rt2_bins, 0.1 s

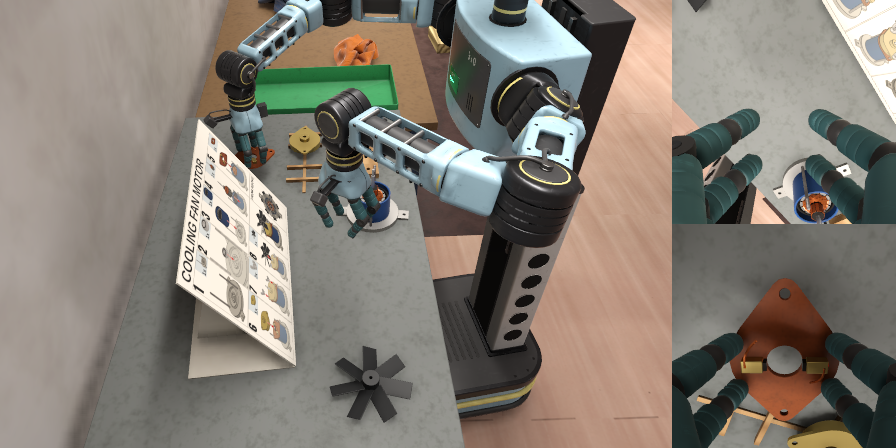R 574 -147 78, 0 0 -100, 25 -97 0, 54, tips 19 -35 131, 19 36 131, -19 35 131, -19 -35 131. L 411 236 186, 0 0 -100, 74 -67 0, 32, tips 19 24 131, 19 -24 131, -19 -24 131, -19 24 131. Base. Camera 528 922 866, -10 -70 -70, -98 17 -3

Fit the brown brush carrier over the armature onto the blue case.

0 116 136 142 128 127 143 166 128 128 128 128 128 128 128 128 128 128 128 128 128 128 128 128 128 128 182 128 128 128 128 128 128 128 128 128 128 128 128 128 128 128
